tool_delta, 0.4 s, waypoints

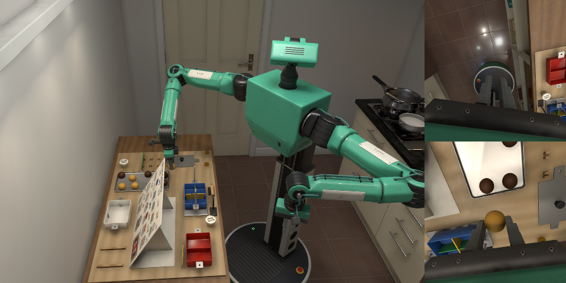R -190 1168 1444, 8 100 3, -4 -2 100, 37. L 291 965 839, 0 100 0, -95 0 31, 14. Base. Camera 1308, 1 57 82, 100 -2 0

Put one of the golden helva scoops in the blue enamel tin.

R414407500498500497499 L501500501 B500500500
